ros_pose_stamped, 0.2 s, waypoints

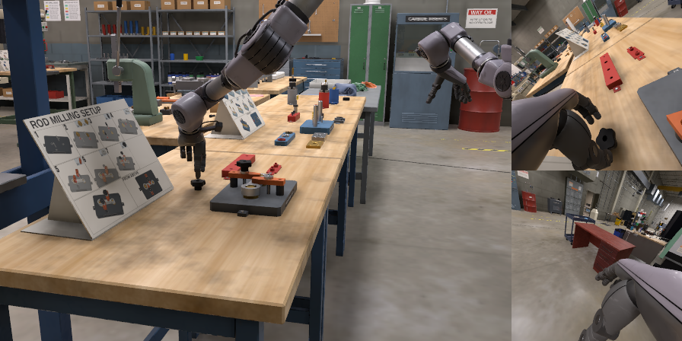R 419 -300 241, 34 -7 -94, -2 -100 7, 96, tips 15 -12 123, 26 105 124, 5 106 125, -16 106 122, -40 102 103. L 381 550 58, 0 0 -100, -97 25 0, 54, tips 15 -13 124, 24 -81 125, 5 -81 125, -11 -40 66, -27 -37 59. Base. Camera -1075 796 440, 93 -27 -25, -28 -96 0
right_pose: {position: {x: 0.4194, y: -0.2997, z: 0.2409}, orientation: {x: 0.985, y: -0.002, z: 0.171, w: 0.034}}
right_gripper: {position: 0.0960}
right_thumb: {thumb_x: 0.0151, thumb_y: -0.0121, thumb_z: 0.1231}
right_index: {index_x: 0.0259, index_y: 0.1055, index_z: 0.1244}
right_middle: {middle_x: 0.0050, middle_y: 0.1064, middle_z: 0.1253}
right_ring: {ring_x: -0.0161, ring_y: 0.1063, ring_z: 0.1217}
right_little: {little_x: -0.0397, little_y: 0.1021, little_z: 0.1032}
left_pose: {position: {x: 0.3810, y: 0.5500, z: 0.0582}, orientation: {x: -0.613, y: 0.790, z: -0.002, w: 0.001}}
left_gripper: {position: 0.0535}
left_thumb: {thumb_x: 0.0152, thumb_y: -0.0127, thumb_z: 0.1243}
left_index: {index_x: 0.0236, index_y: -0.0810, index_z: 0.1253}
left_middle: {middle_x: 0.0050, middle_y: -0.0813, middle_z: 0.1254}
left_ring: {ring_x: -0.0113, ring_y: -0.0402, ring_z: 0.0660}
left_little: {little_x: -0.0270, little_y: -0.0375, little_z: 0.0592}
base: {forward: 0.0000, left: 0.0000, turn_left: 0.000}

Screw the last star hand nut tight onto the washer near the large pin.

right_pose: {position: {x: 0.4194, y: -0.2997, z: 0.2410}, orientation: {x: 0.985, y: -0.002, z: 0.170, w: 0.034}}
right_thumb: {thumb_x: 0.0150, thumb_y: -0.0120, thumb_z: 0.1231}
right_index: {index_x: 0.0259, index_y: 0.1054, index_z: 0.1244}
right_middle: {middle_x: 0.0050, middle_y: 0.1063, middle_z: 0.1253}
right_ring: {ring_x: -0.0161, ring_y: 0.1062, ring_z: 0.1218}
right_little: {little_x: -0.0397, little_y: 0.1020, little_z: 0.1032}
left_pose: {position: {x: 0.3822, y: 0.5523, z: 0.0547}, orientation: {x: -0.614, y: 0.790, z: -0.001, w: 0.002}}
left_gripper: {position: 0.0532}
left_thumb: {thumb_x: 0.0154, thumb_y: -0.0130, thumb_z: 0.1243}
left_index: {index_x: 0.0232, index_y: -0.0813, index_z: 0.1252}
left_middle: {middle_x: 0.0050, middle_y: -0.0815, middle_z: 0.1254}
left_ring: {ring_x: -0.0114, ring_y: -0.0402, ring_z: 0.0658}
left_little: {little_x: -0.0272, little_y: -0.0374, little_z: 0.0588}
